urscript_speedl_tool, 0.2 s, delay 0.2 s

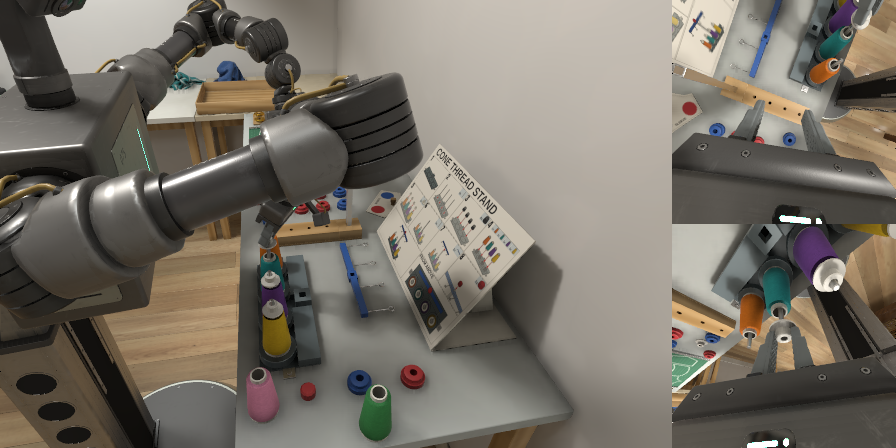R -139 493 662, -40 91 14, -34 0 -94, 21. L -98 432 900, 14 91 -40, -94 0 -33, 52. Base. Camera 675, 0 57 82, 100 -1 0

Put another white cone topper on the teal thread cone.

speedl(in_tool([0.021, -0.002, 0.044, 0.00, 0.00, 0.00]), a=5) # right
rq_move(255) # right
speedl(in_tool([0.000, 0.000, 0.000, 0.00, 0.00, 0.00]), a=5) # left
rq_move(133) # left
set_base([0.000, 0.000, 0.00])
